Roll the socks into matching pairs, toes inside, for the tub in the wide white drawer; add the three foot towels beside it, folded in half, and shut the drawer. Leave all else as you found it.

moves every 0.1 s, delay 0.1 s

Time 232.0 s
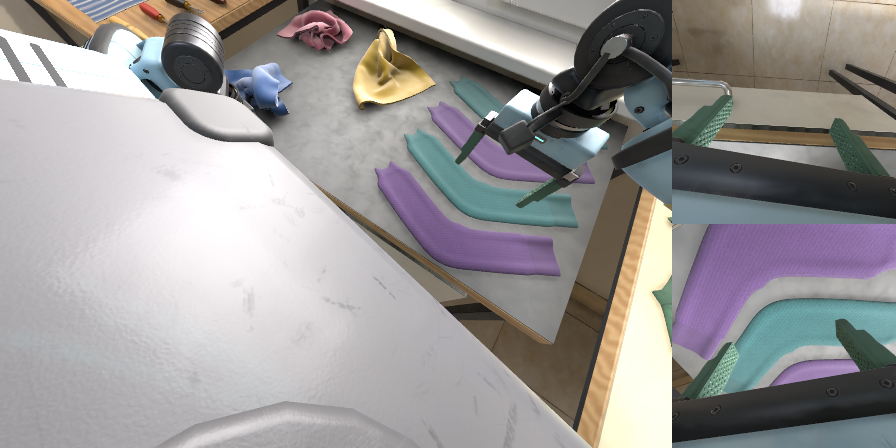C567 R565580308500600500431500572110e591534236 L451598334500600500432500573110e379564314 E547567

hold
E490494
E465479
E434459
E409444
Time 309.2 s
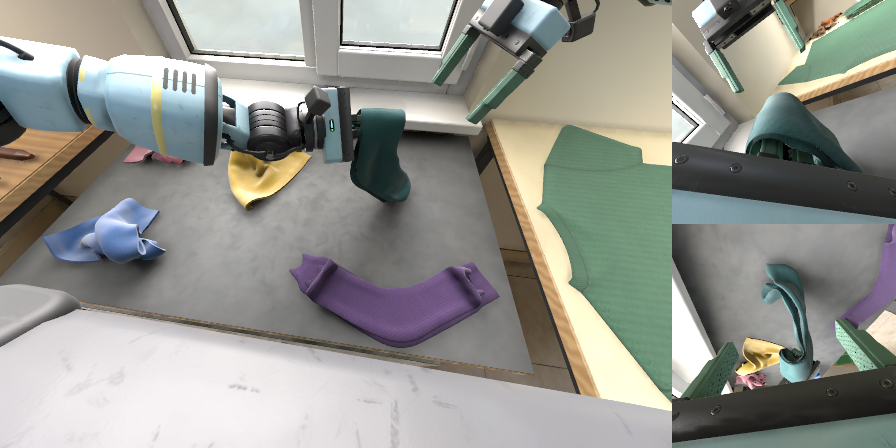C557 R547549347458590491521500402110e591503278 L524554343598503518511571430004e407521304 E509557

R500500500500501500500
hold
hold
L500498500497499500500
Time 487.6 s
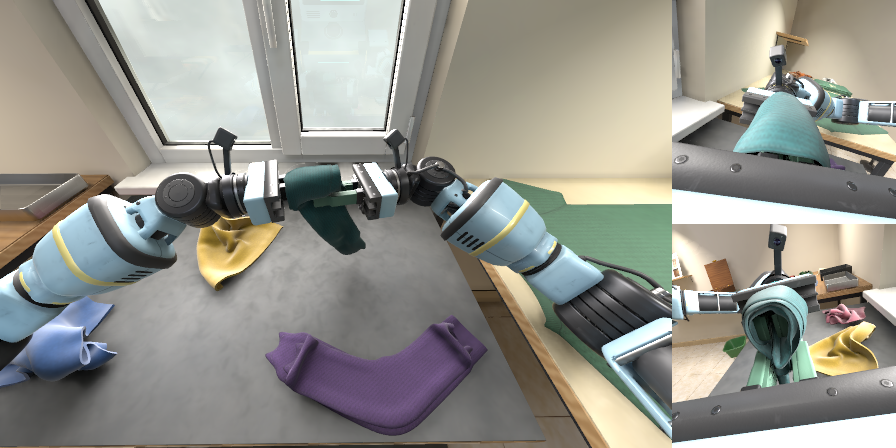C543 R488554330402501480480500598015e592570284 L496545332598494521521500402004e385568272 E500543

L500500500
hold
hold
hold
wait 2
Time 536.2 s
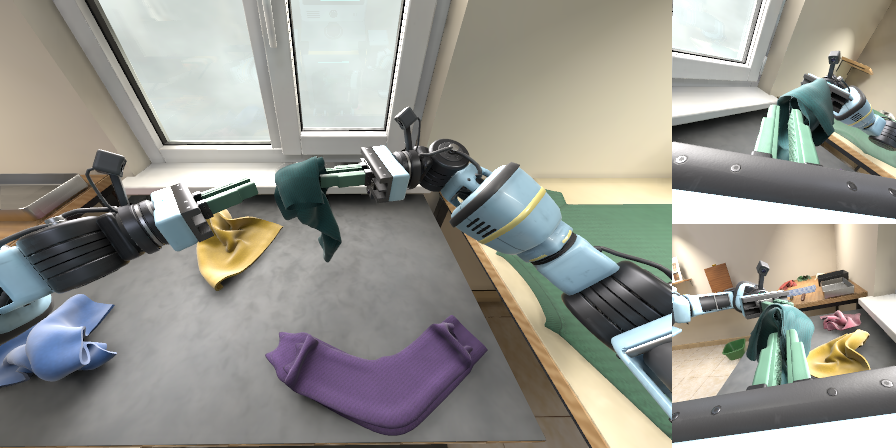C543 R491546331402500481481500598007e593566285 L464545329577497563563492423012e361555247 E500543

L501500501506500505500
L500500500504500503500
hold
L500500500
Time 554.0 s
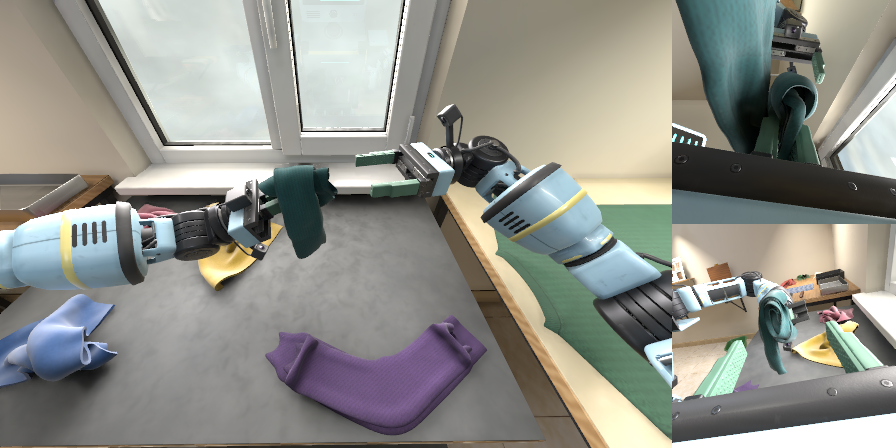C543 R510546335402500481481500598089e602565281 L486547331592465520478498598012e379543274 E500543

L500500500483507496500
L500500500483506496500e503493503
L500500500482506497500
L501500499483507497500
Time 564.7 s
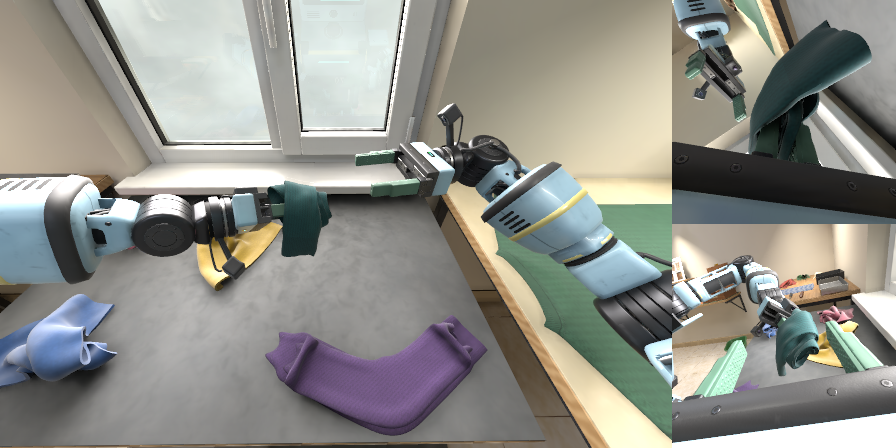C543 R510546335402500481481500598089e602565281 L485563335586523546453572551011e376526270 E500543

L500504501484496492500
L500503501484495492500
L501503500484495492500
L502503500485496492500
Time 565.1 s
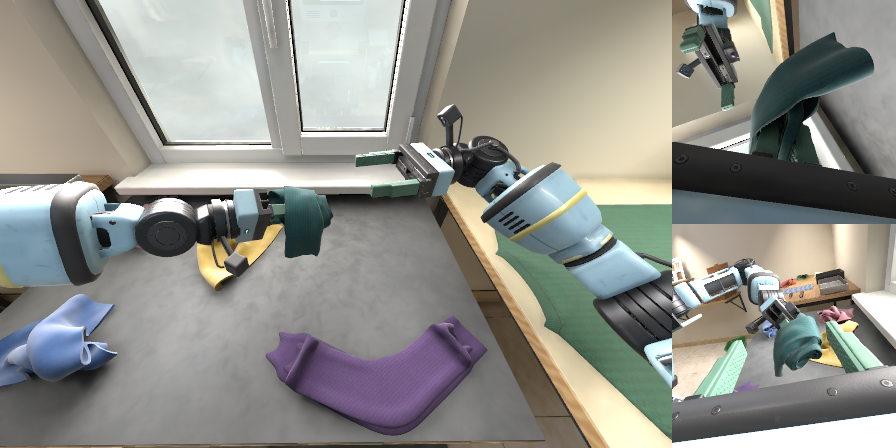C543 R510546335402501481481500598089e602565281 L485564335586524546460587529011e376529270 E500543

L500504501484496492500
L499503501484496492500
L500503500485496492500
L501503500484495491500
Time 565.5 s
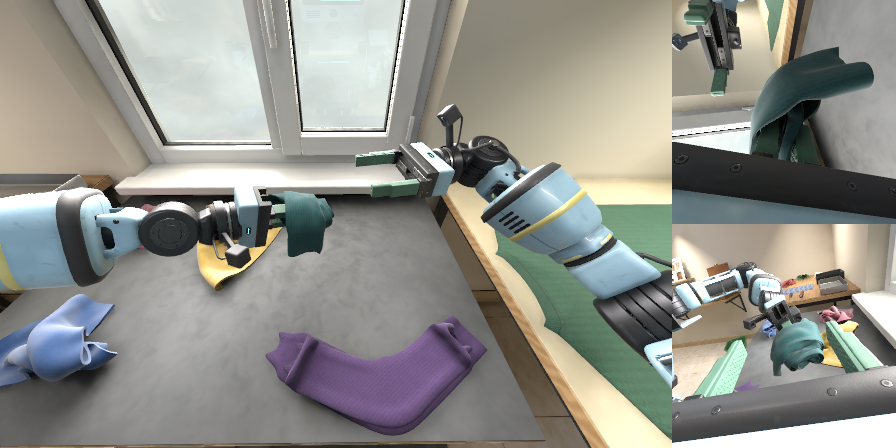C543 R510546335402500481481500598089e602565281 L485566335586524545472596503011e376534270 E500543

L501502500484495491500
L500502500484496492500
L500502500484496492500
L500502500485496492500
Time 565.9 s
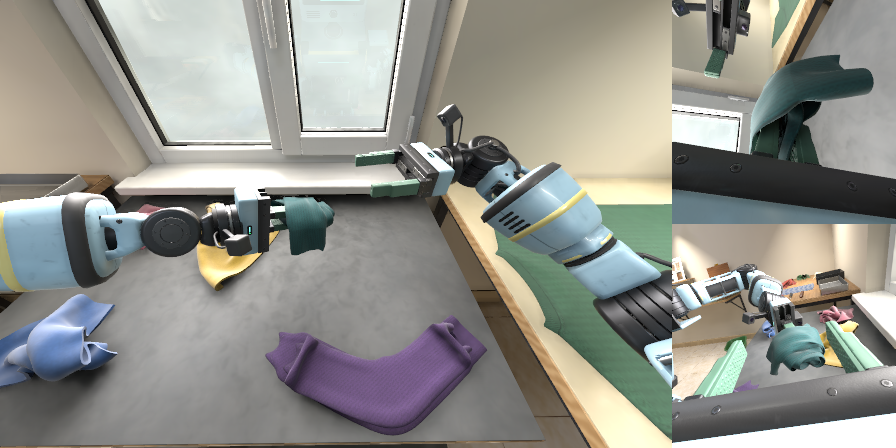C543 R510546335402500481481500598089e602565281 L485567336586524545483597481011e376535270 E500543

L501502500485496492500
L500502500484496491500
L500501500484496491500
L500502500484496492500
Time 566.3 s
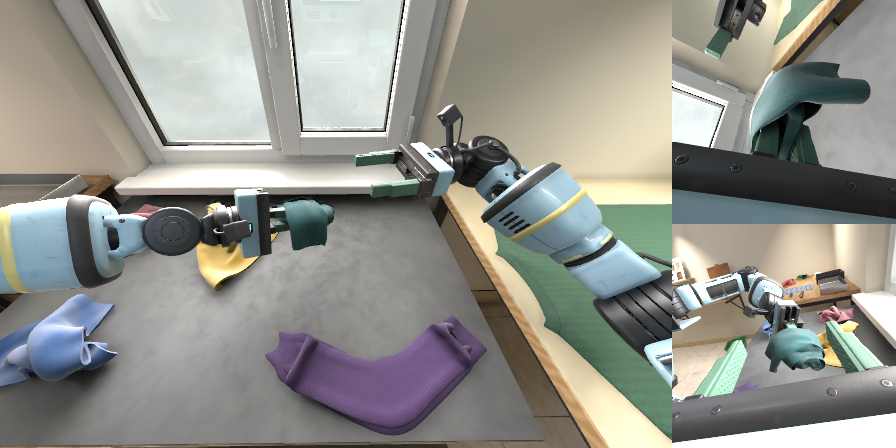C543 R510546335402501481481500598089e602565281 L485568335587523545499589455011e375538270 E500543

L500501500484496492500
L500501499484496492500
L499501500484496492500
L500501500484496492500
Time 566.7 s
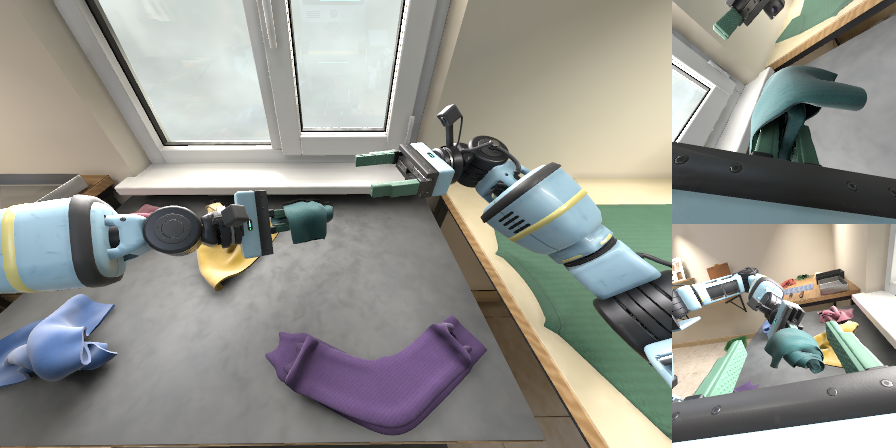C543 R510546335402500481481500598089e602565281 L485568335587523544512576436011e375539270 E500543

L500501500484496492500
L500501500484496492500
L500501500484496492500
L500501500484496492500
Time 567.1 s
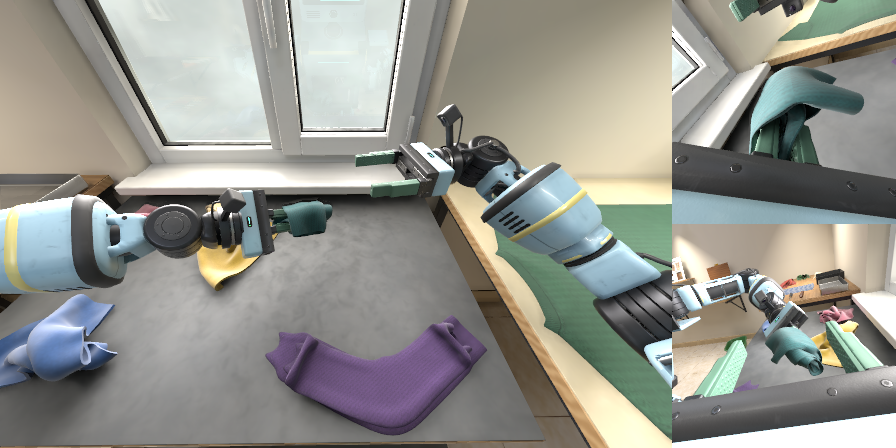C543 R510546335402500481481500598089e602565281 L485569335587523543525556421011e375539270 E500543

L500500500484496492500
L500500500485496491500
L500500500485496491500
L500501500484496491500
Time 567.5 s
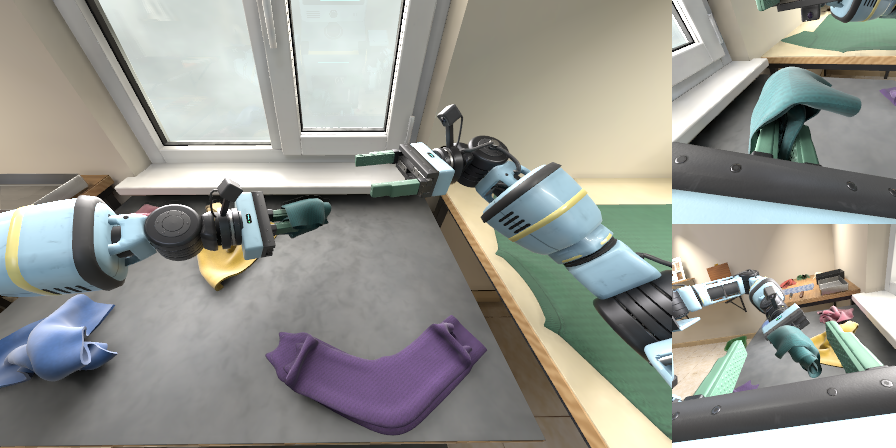C543 R510546335402500481481500598089e602565281 L485569335588522543535532412011e375541270 E500543

L501500500484496491500
L501500500485496491500
L500499500485496490500
L500499501486496490500
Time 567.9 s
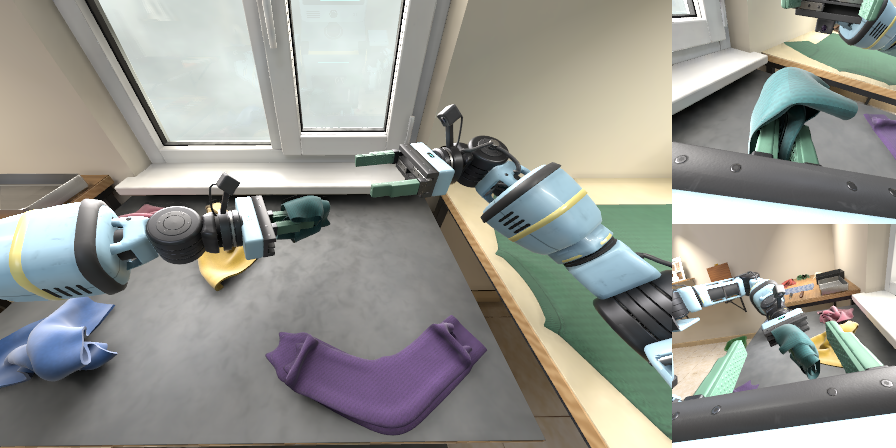C543 R510546335402500481481500598089e602565281 L485569335588519543543506410011e375544269 E500543

L500500500489497493500
L500500500492498495500e500508499
hold
hold
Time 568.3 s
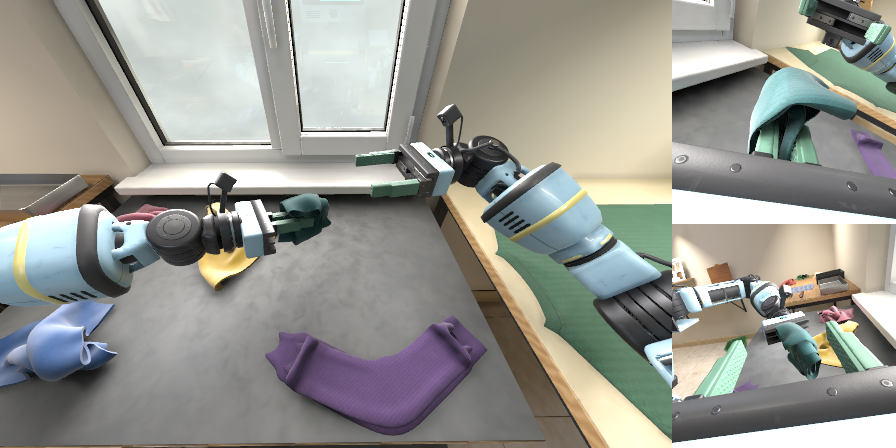C543 R510546335402500481481500598089e602565281 L485569335588518544545492411011e374546269 E500543

hold
hold
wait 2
R500500500501499498500
R499499501502498495500
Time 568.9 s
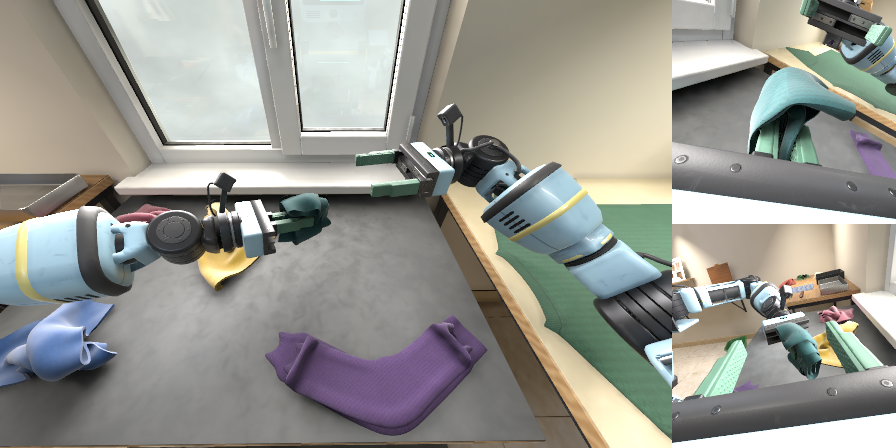C543 R510546335402501481481500598089e602565281 L485569335588518544546492411011e374547269 E500543

R498498501503497491500
R498498501504496488500
R497498501504496487500
R497498501505495486500
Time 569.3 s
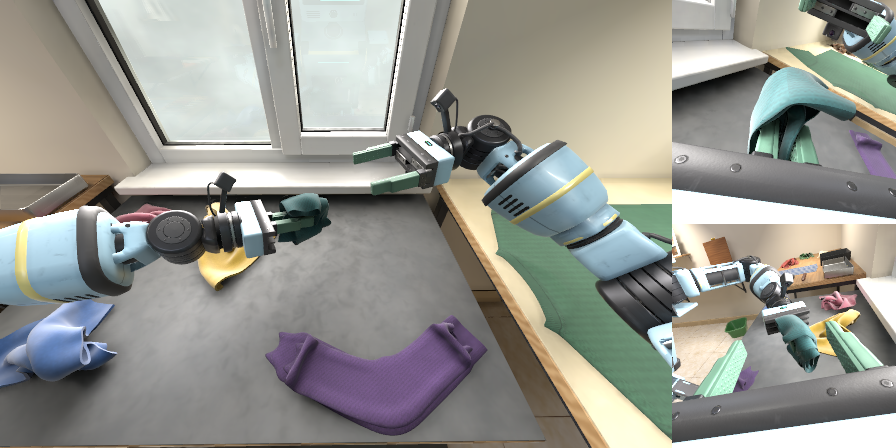C543 R509545335404516476476498597089e600559284 L485569335588518544546492411011e374547269 E500543

R496499501505495485500
R495499501505495484500
R496500501506495484500
R496500501506495484500
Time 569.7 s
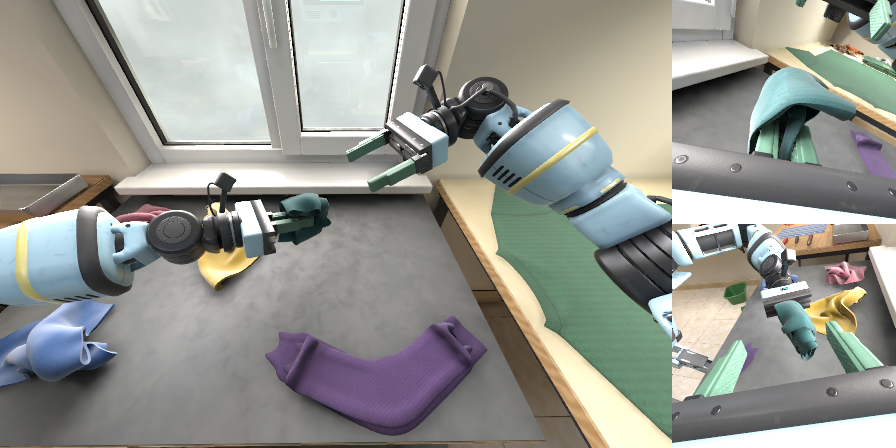C543 R507545336413539471468497595089e595548288 L485569335588518544546492411011e374547269 E500543

R495501501505495485500
R495501501505494485500
R495501501505494484500
R494501501505495484500
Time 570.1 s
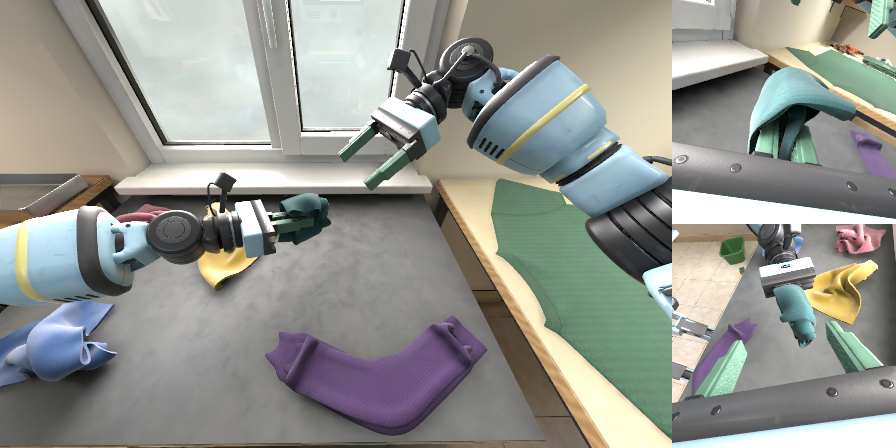C543 R505545336427560468459498591089e587538292 L485569335588518544546492411011e374547269 E500543

R494502501506497485500
R494503502507499485500
R493503502508500485500e485479501
R492503502508500485500e484479500
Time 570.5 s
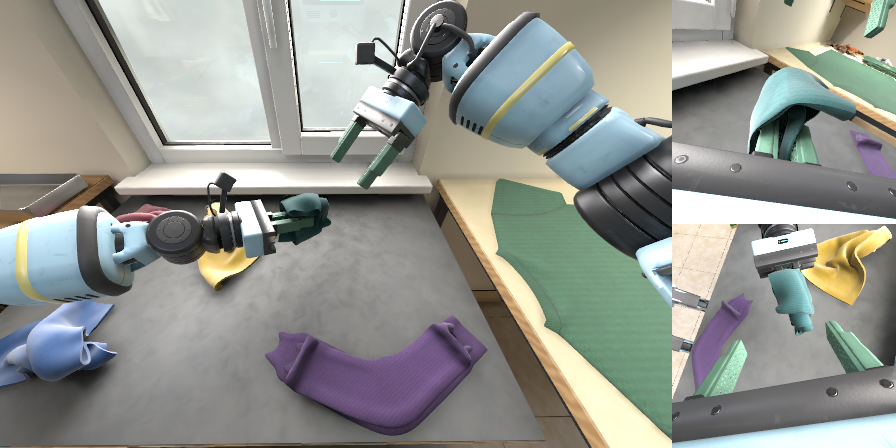C543 R503546337444578472456500590089e578529294 L485569335588518544546492411011e374547269 E500543

R491503501508500485500
R490504501507500485500
R489504501507500485500
R489504501508500485500
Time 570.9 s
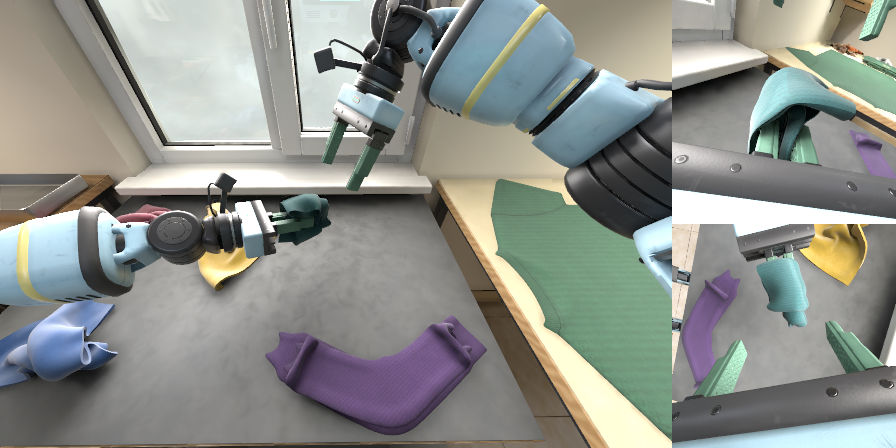C543 R498549338467593483455500590089e568520294 L485569335588518544546492411011e374547269 E500543

R489504500508500484500
R488504500508500485500
R488503500507500486500
R490503500506500488500
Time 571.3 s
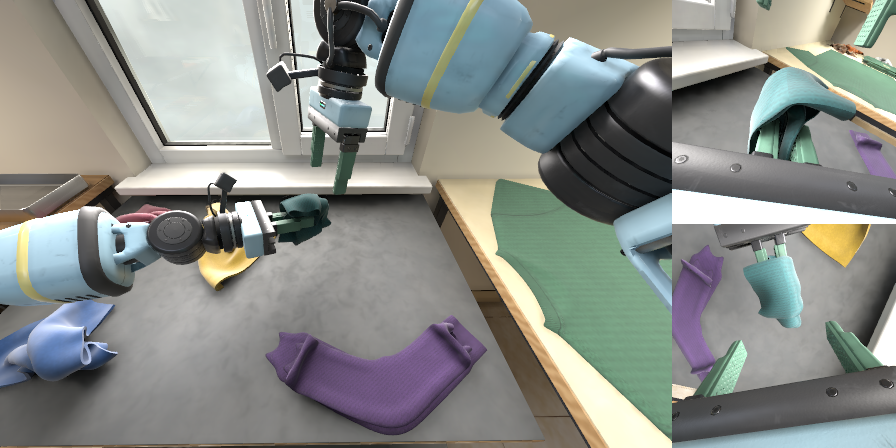C543 R493550338486599493455500589089e559516293 L485569335588518544546492411011e375547269 E500543

R491503500505500491500
R494503500504500493500
R497501500502500496500
hold
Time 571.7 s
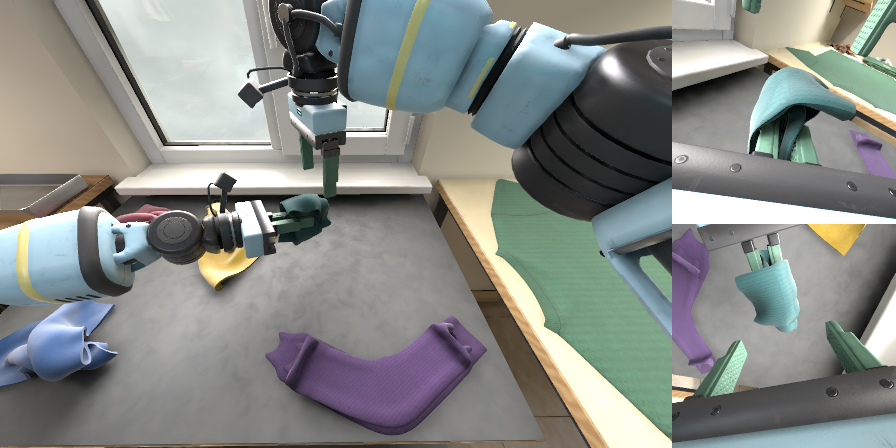C543 R490551338500600500455500590089e550513291 L485569335588518544546492411011e375547269 E500543

hold
hold
R500502500500500500503
R499504500
R499505500
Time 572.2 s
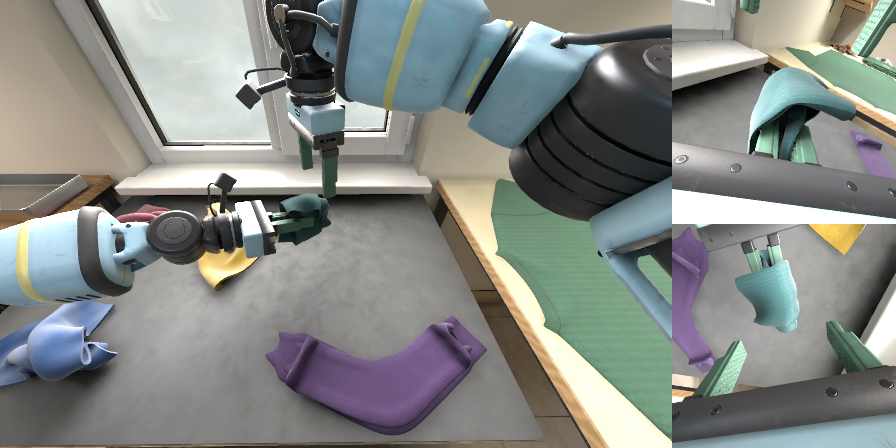C543 R490551338500600500455500590092e550513291 L485569335588518544546492411011e374547269 E500543

R499506499500500500504
R499506499
R499505500
R500505500
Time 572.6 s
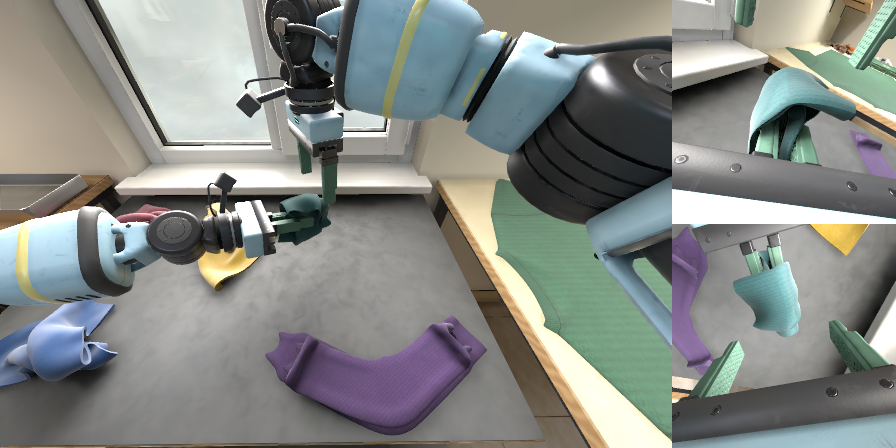C543 R489554337500600500455500590096e550514292 L485569335588518544546492411011e374547269 E500543

R500506499
R499506499
R499505500
R499505500
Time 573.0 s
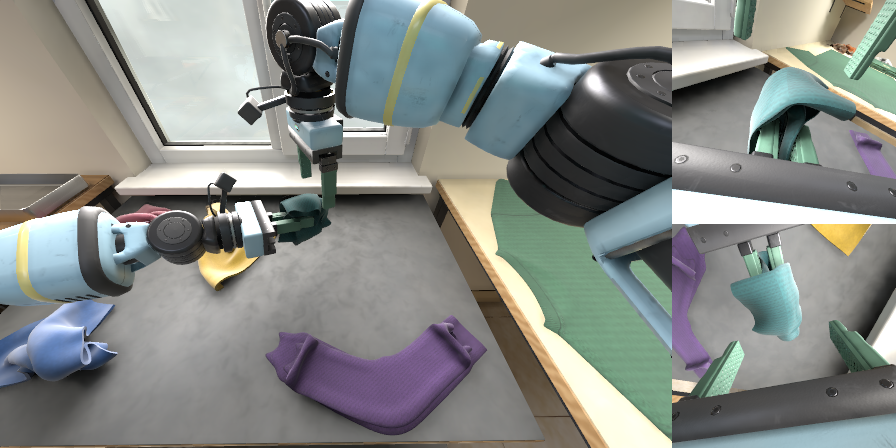C543 R489556337500600500456500590096e551515292 L485569335588518544546492411011e374547269 E500543

R499506499500500500503
R500506500
R500505500
R500505500
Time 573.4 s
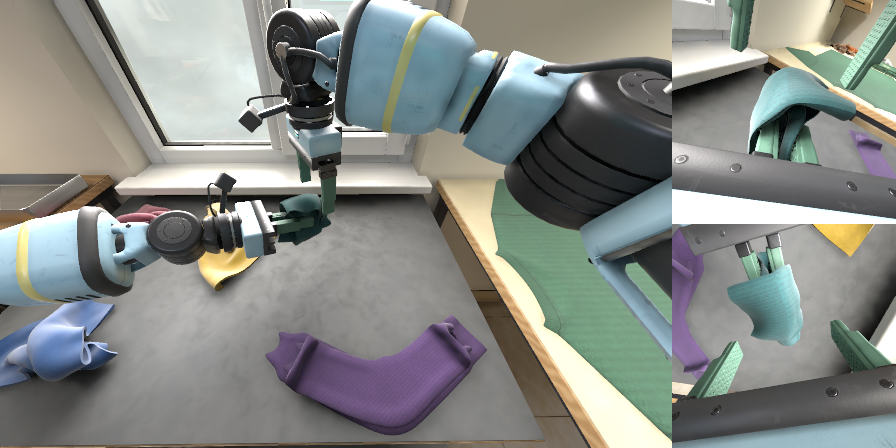C543 R489559337500600500456500590099e551517292 L485569335588518544546492411011e374547269 E500543

R499506500
R500506500
R500506499
R500506500
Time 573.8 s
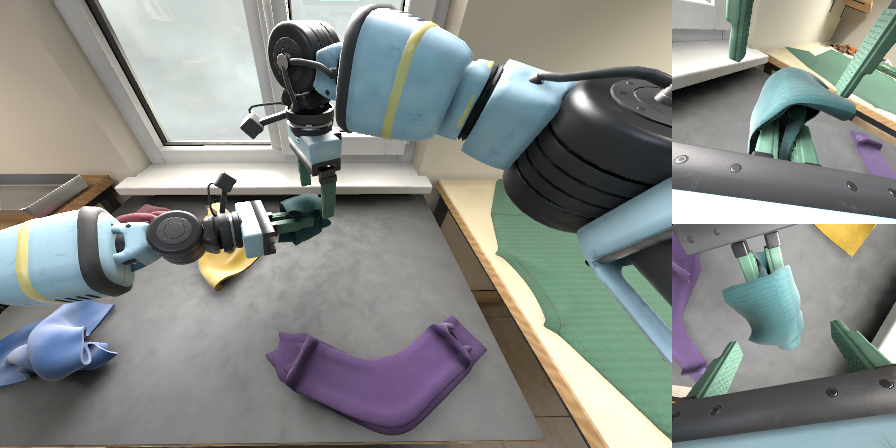C543 R489561337500600500455500590099e551518293 L485569335588518544546492411011e374547269 E500543

R500506500
R500506500
R500505500
R500505500
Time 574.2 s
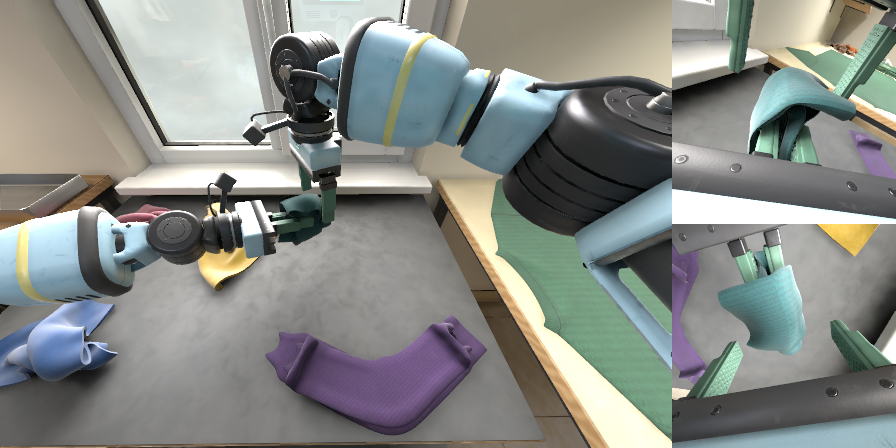C543 R489564337500600500456500590099e552519293 L485569335588518544546492411011e374547269 E500543

R500505500
R500506500
R500506500
R500506500
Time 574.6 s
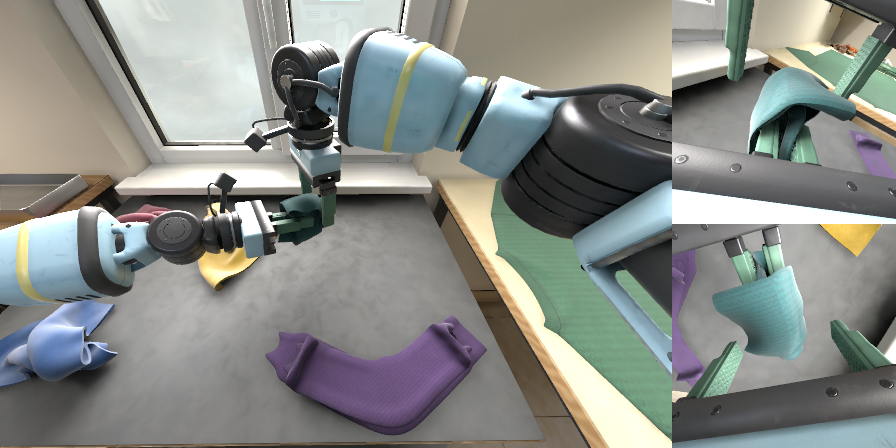C543 R489566337500600500456500590099e552520294 L485569335588518544546492411011e374547269 E500543

R500506500
R500505500
R500505500
R500504500
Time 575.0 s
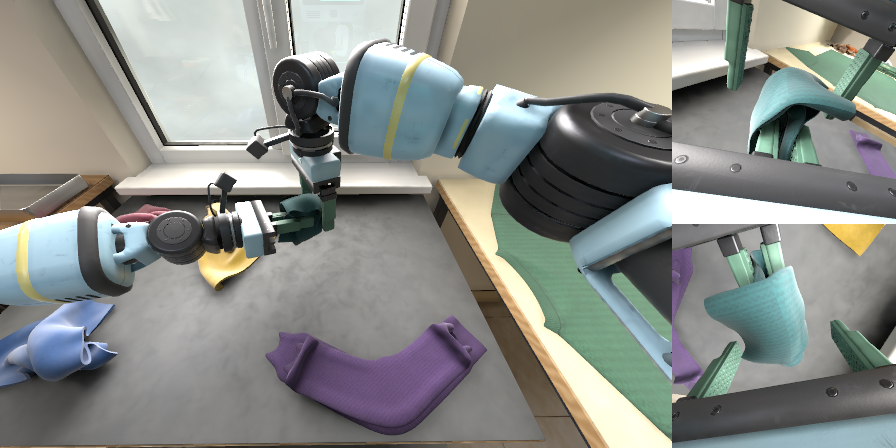C543 R489569337500600500456500590099e553522294 L485569335588518544546492411011e374547269 E500543

hold
hold
R500500500
hold
R500500500500500500485
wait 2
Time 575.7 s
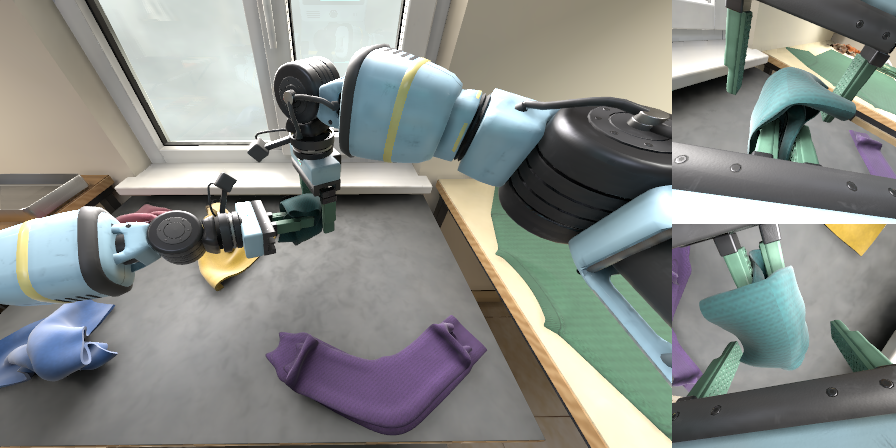C543 R489570337500600500456500590093e553522294 L485569335588518544546492411011e374547269 E500543

hold
R500500500500500500485
hold
hold
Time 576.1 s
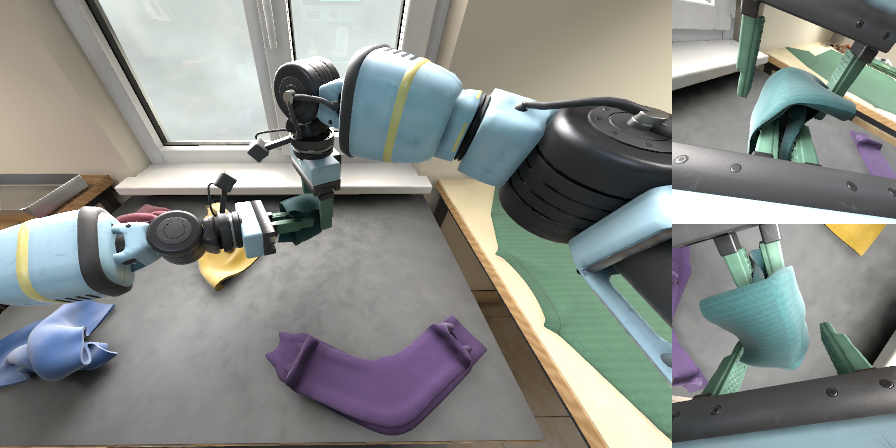C543 R489570337500600500456500590069e553522294 L485569335588518544546492411011e374547269 E500543

hold
R500500500500500500485
hold
hold
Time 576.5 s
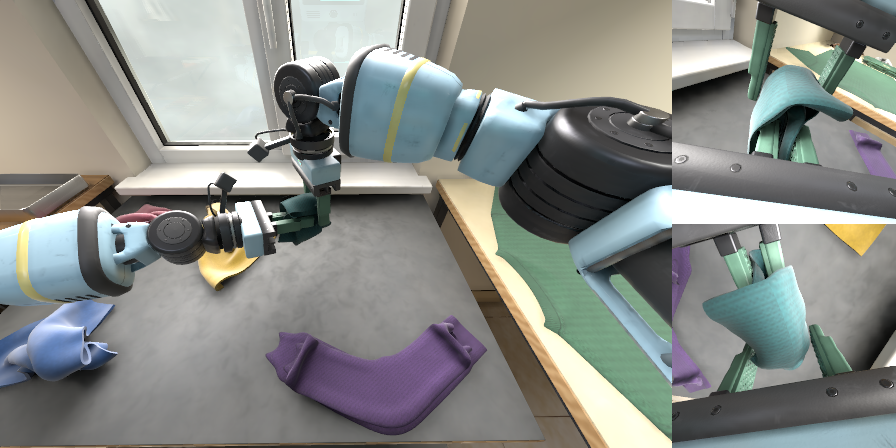C543 R489570337500600500456500590054e553522294 L485569335588518544546492411011e374547269 E500543

hold
R500500500500500500490
R500500500500500500490
R500500500500500500496
hold
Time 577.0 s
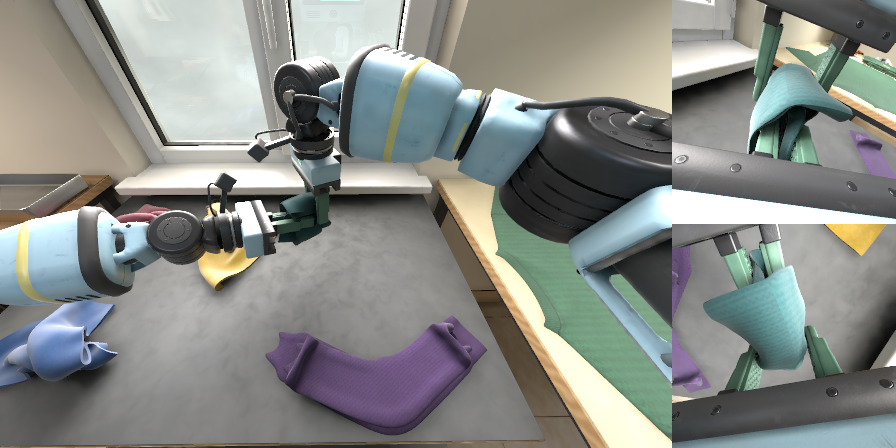C543 R489570337500600500456500590044e553522294 L485569335588518544546492411011e374547269 E500543

R500500500500500500496
hold
hold
hold
R500500500500500500490
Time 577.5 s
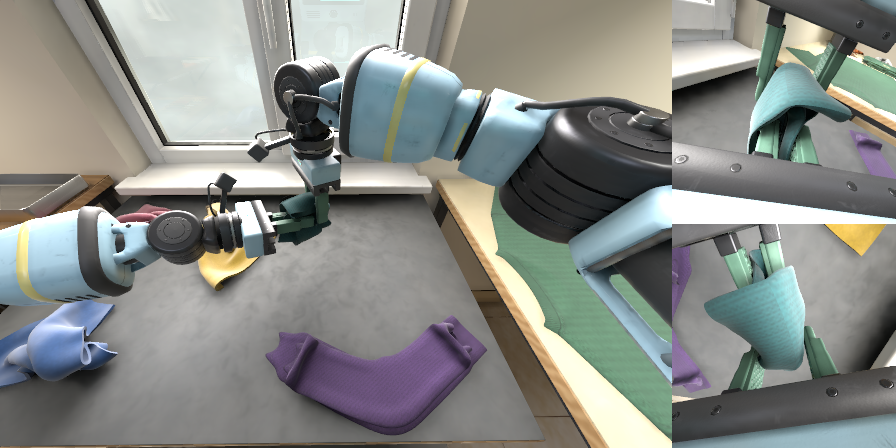C543 R489570337500600500456500590040e553522294 L485569335588518544546492411011e374547269 E500543

hold
hold
hold
R500500500500500500490
hold
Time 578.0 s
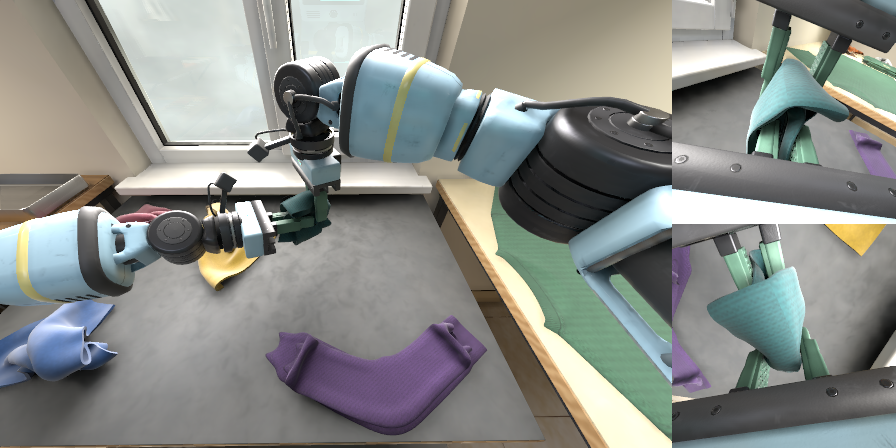C543 R489570337500600500456500590023e553522294 L485569335588518544545492411011e374547269 E500543

hold
hold
R500500500500500500490
R500500500500500500490
R500500501500500500493
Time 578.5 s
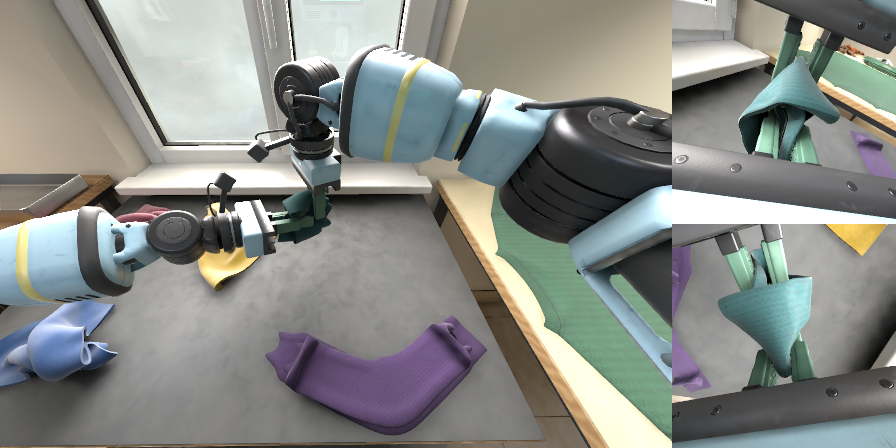C543 R489570337500600500455500590013e553522294 L485569336588518544546492412011e374547269 E500543

R500500501500500500493
R499500500500500500494
R499500500500500500494
R499500501500500500494
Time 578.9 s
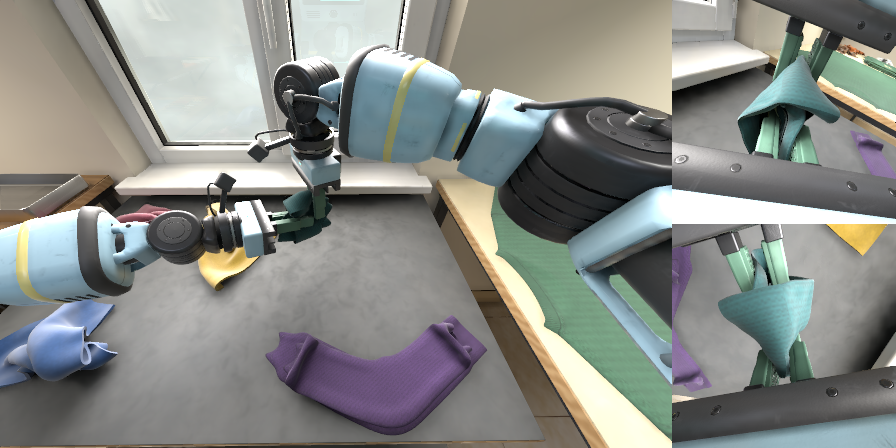C543 R489570337500600500456500590011e553522294 L485569336588518544546492412011e374547269 E500543

hold
hold
R500500500
hold
hold
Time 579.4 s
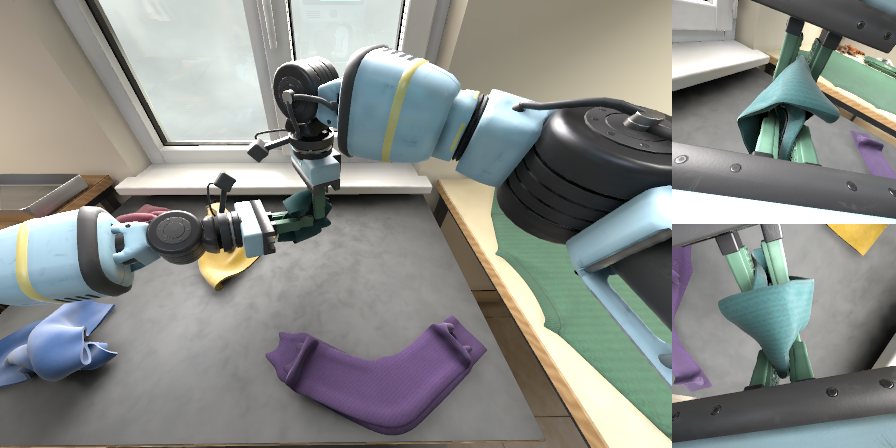C543 R489570337500600499456501590011e553522294 L485569336588518544546492412011e374547269 E500543

hold
L501500498499500500510
L502500498499500500516
L502500498
L501500499500500499504
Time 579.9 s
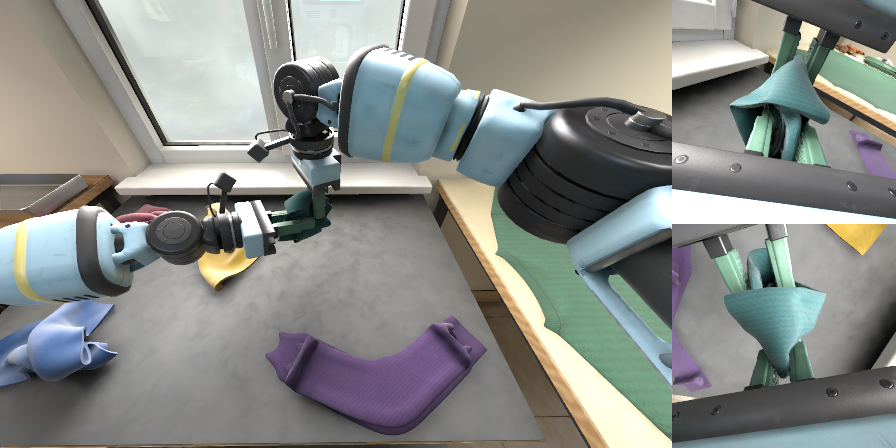C543 R489570337500600500456500590011e553522294 L486569335588518544546492412027e374546269 E500543

L500500498
hold
L499499499
L498499498
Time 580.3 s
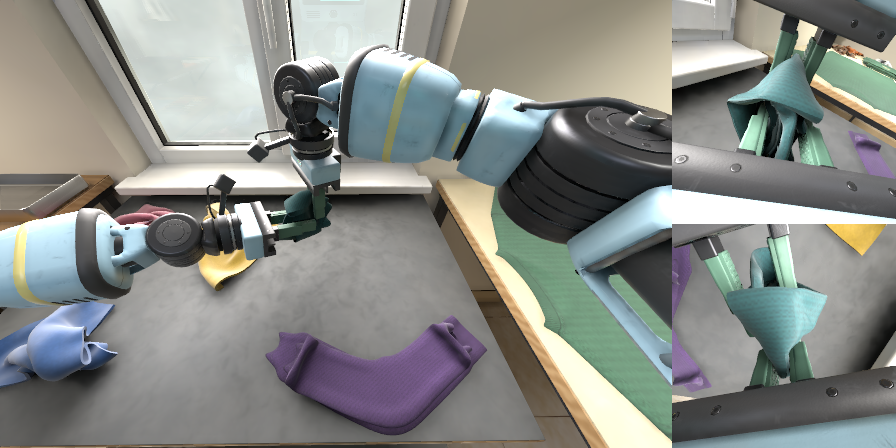C543 R489570337500600500456500590011e553522294 L485569335588517544546491412031e374547269 E500543

L495499497
L493499497
L491499496
L492498496
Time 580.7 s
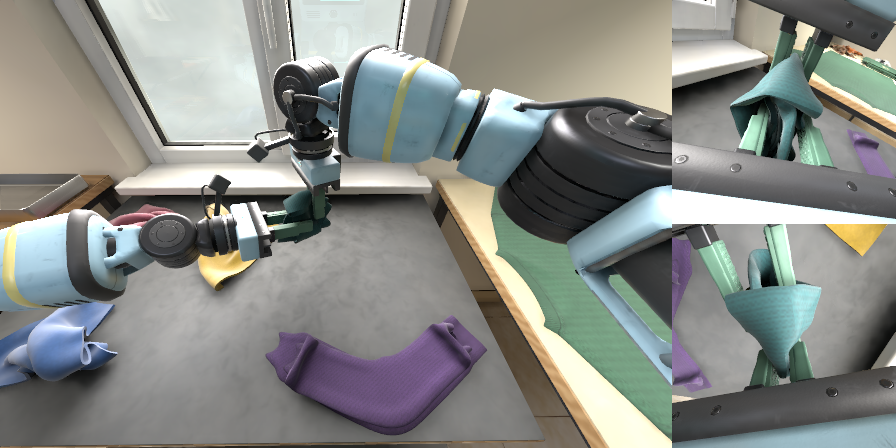C543 R489570337500600500456500590011e553522294 L483568333588517544546491412031e372547266 E500543

L492498496
L492498496
L492498496
L492498497
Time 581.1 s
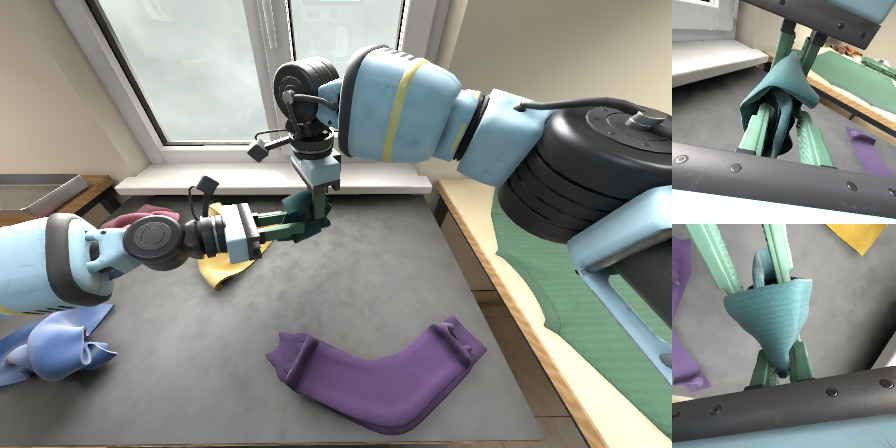C543 R489570337500600500456500590011e553522294 L480568332588517544546491412031e370547263 E500543

L492499496
L492499496
L492498496
L492498496
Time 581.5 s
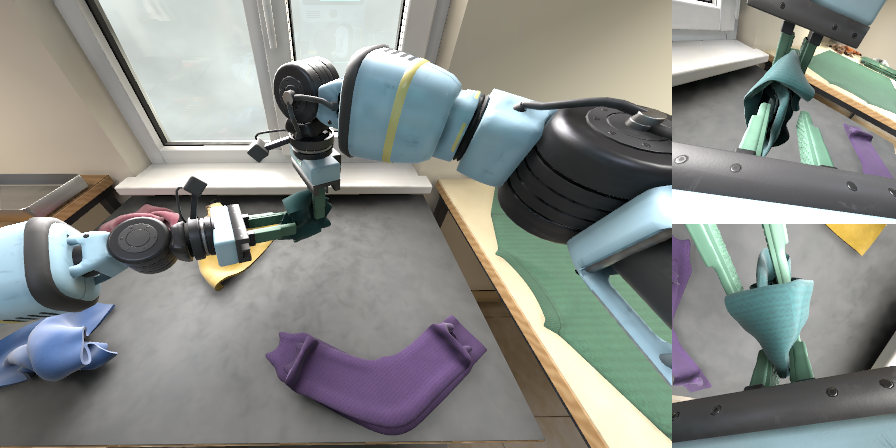C543 R489570337500600500456500590011e553522294 L476567330588517544546491412031e367547259 E500543

L492498497
L492498496
L491499495
L489498494
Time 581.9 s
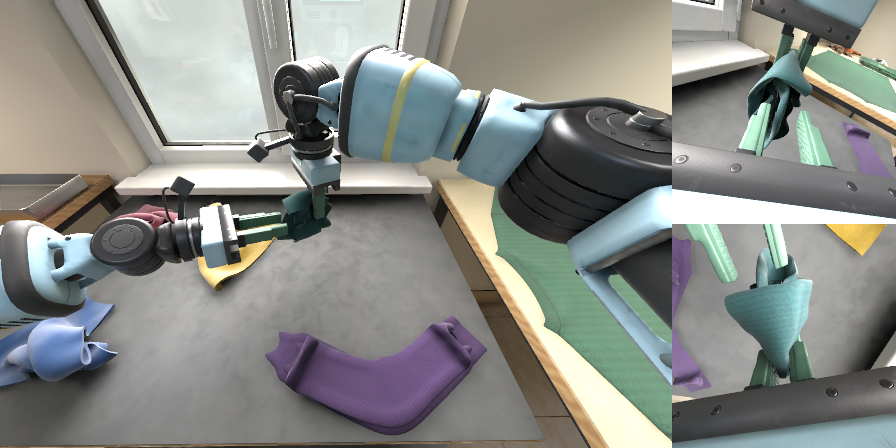C543 R489570337500600500456500590011e553522294 L472566328588517544546491412031e364547255 E500543

L488497494
L489498495
L494499497
L498499499
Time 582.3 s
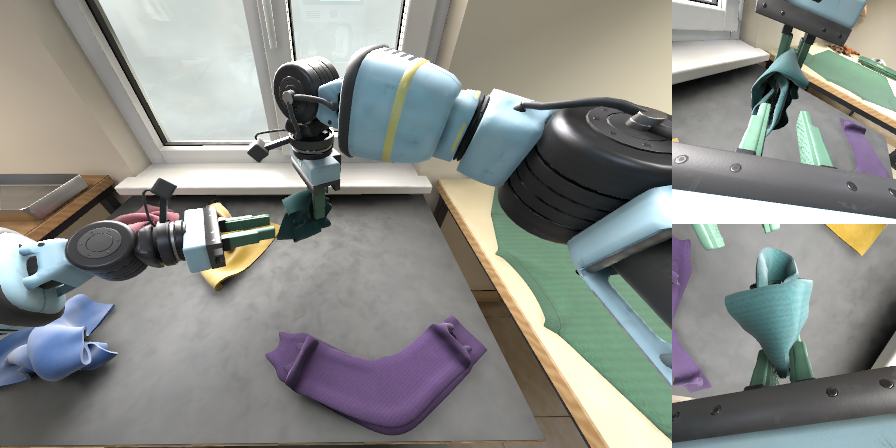C543 R489570337500600500456500590011e553522294 L467565326588517544546491412031e362548251 E500543

hold
hold
hold
B494501500
B484504500
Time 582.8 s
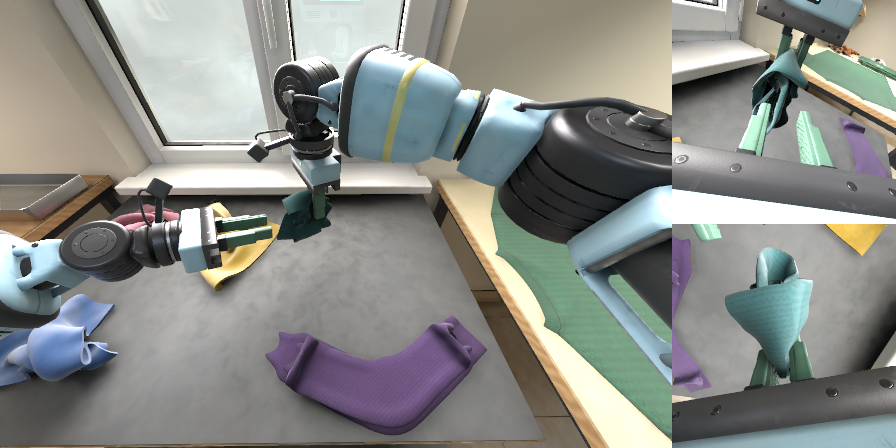C543 R489570337500600500456500590011e553522293 L467565325588517544546491412031e362548250 E500543

B473507500
B463509500
B454512500
B447514500
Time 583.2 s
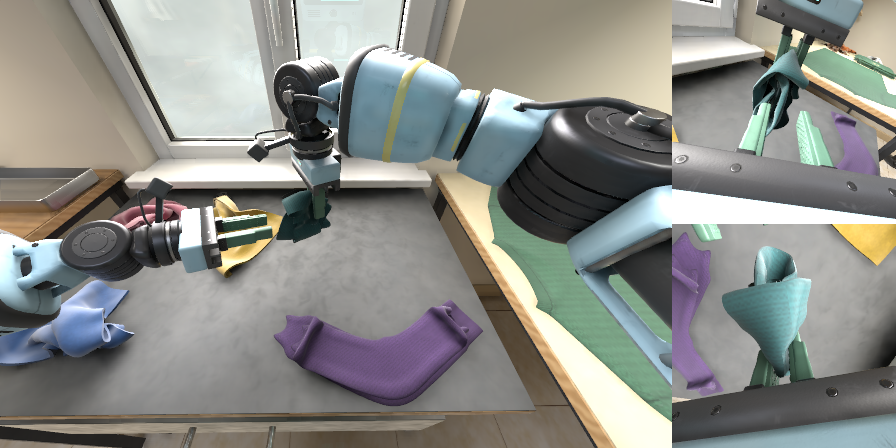C543 R489570337500600500456500590011e552522291 L467565325588517544546491412031e361548248 E500543

B442515500
B439515501
B437515501
B437515500
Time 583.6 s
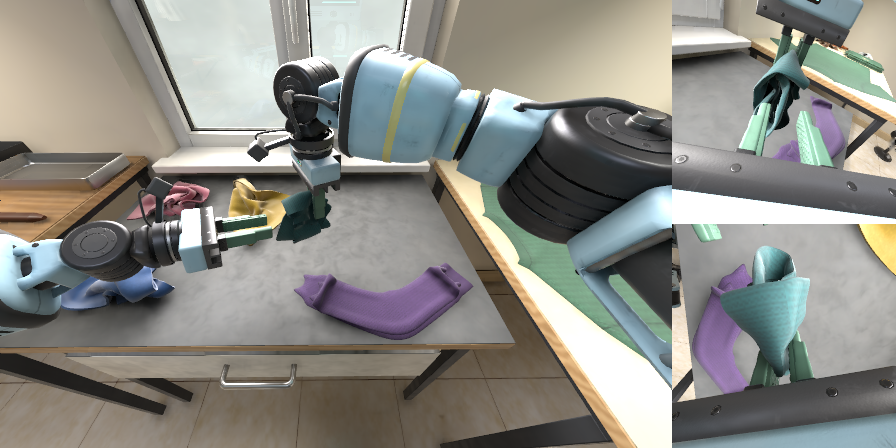C543 R489570337500600500456500590011e552522290 L467565325588517544546491412031e361548247 E500543

B440515500
B444514500
B450513500
B458511500
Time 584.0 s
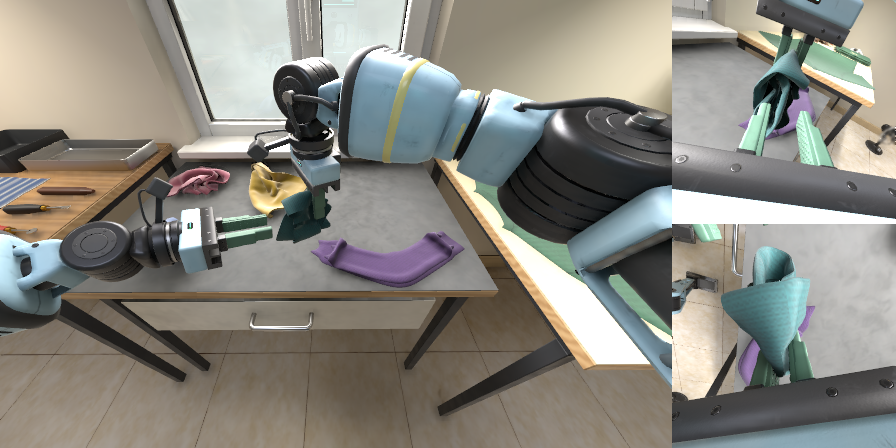C543 R489570337500600500456500590011e553522294 L467565325588517544546491412031e362548251 E500543

B467508500
B478506500
B488503500
R500501502
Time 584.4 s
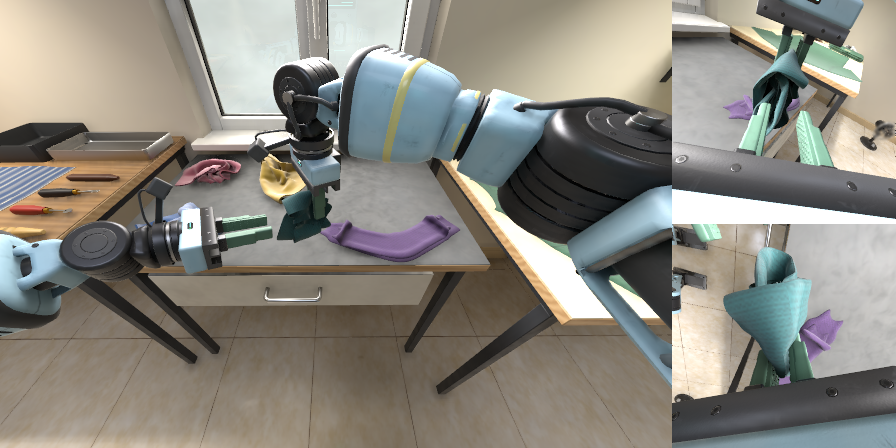C543 R489570337500600500456500590011e553522295 L467565326588517544546492412031e362548251 E500543

hold
hold
hold
hold
